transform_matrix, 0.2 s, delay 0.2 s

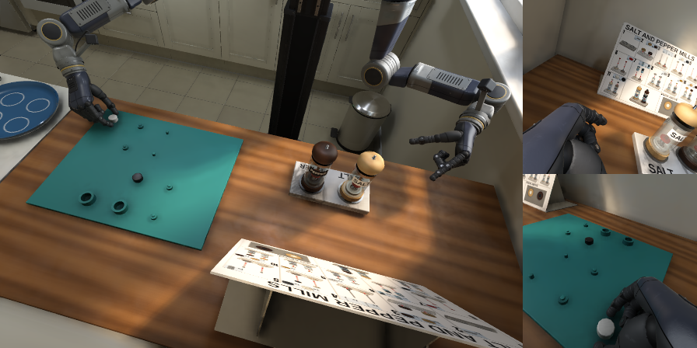R 444 -484 875, -12 46 -88, 97 25 0, 21, tips 15 22 125, 15 72 125, 7 43 75, -10 40 66, -21 39 60. L 403 389 951, 30 -81 -50, -94 -34 0, 72, tips 15 12 123, 15 -106 124, 6 -44 74, -10 -40 66, -22 -39 59. Base. Camera 928 48 1463, -57 -8 -82, -24 97 7
right matrix: -0.220 0.968 -0.117 0.444 0.855 0.249 0.455 -0.484 0.470 0.000 -0.883 0.875; gripper: 0.021; thumb: 0.015 0.022 0.125; index: 0.015 0.072 0.125; middle: 0.007 0.043 0.075; ring: -0.010 0.040 0.066; little: -0.021 0.039 0.060
left matrix: 0.168 -0.940 0.297 0.403 -0.474 -0.341 -0.812 0.389 0.865 -0.004 -0.503 0.951; gripper: 0.072; thumb: 0.015 0.012 0.123; index: 0.015 -0.106 0.124; middle: 0.006 -0.044 0.074; ring: -0.010 -0.040 0.066; little: -0.022 -0.039 0.059
base: 0.000 0.000 0.000

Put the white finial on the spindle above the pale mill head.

right matrix: -0.220 0.969 -0.117 0.444 0.855 0.249 0.455 -0.484 0.470 0.000 -0.883 0.875; gripper: 0.000; thumb: 0.015 0.032 0.124; index: 0.015 0.061 0.126; middle: 0.006 0.044 0.075; ring: -0.010 0.040 0.067; little: -0.021 0.038 0.059
left matrix: 0.168 -0.940 0.297 0.403 -0.473 -0.341 -0.812 0.389 0.865 -0.004 -0.502 0.951; middle: 0.006 -0.043 0.075; little: -0.021 -0.039 0.060
